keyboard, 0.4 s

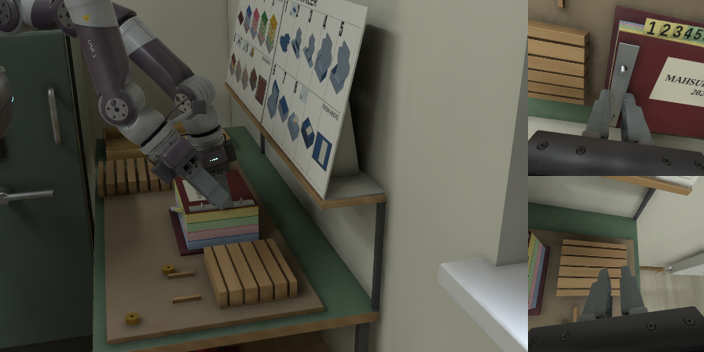R -88 435 998, 66 75 -2, 35 -34 -87, 16. L -89 512 1163, 21 98 6, -23 -1 97, 19. Base. Camera 1391, -1 37 93, 100 2 0

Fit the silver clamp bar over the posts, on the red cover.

R> z22 L> f1 w1 z17
